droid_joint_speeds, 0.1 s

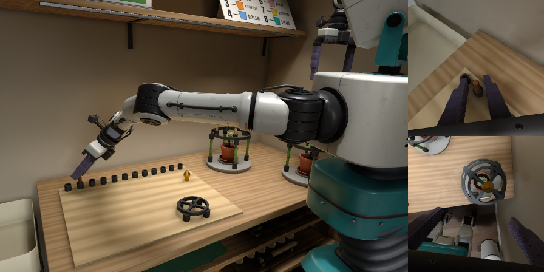R joints 140 26 -109 76 132 -106 48, 440 -160 431, 0 0 -100, 0 -100 0, 128. L joints 92 61 -121 52 -113 49 76, 555 733 65, 27 59 -77, 91 -41 0, 30. Torso joints 393. Base. Camera -413 571 483, 92 -28 -28, -28 -96 5

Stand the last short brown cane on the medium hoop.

[0.00, 0.00, 0.00, 0.00, 0.00, 0.00, 0.00, 0.00, 0.00, 0.00, 0.00, 0.00, 0.00, 0.00, 0.00, 1.00, 0.000, 0.000, 0.000, 0.00]
